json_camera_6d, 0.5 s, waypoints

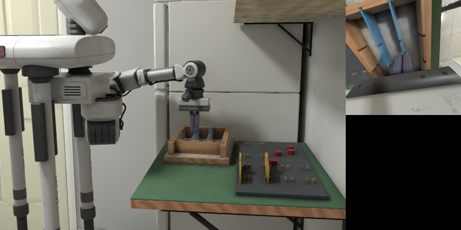R 82 54 1557, 1 98 18, -98 -2 19, 2. Base. Camera 1303, -1 -98 -18
{"arm": {"position": [0.082, 0.054, 1.557], "rotation": [-0.190, 0.178, -0.965, -0.982, -0.024, 0.189], "gripper": 0.002}, "base": [0.000, 0.000, 0.000]}

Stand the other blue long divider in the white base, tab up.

{"arm": {"position": [0.082, 0.055, 1.557], "rotation": [-0.190, 0.178, -0.965, -0.982, -0.023, 0.189], "gripper": 0.020}, "base": [0.000, 0.000, 0.000]}
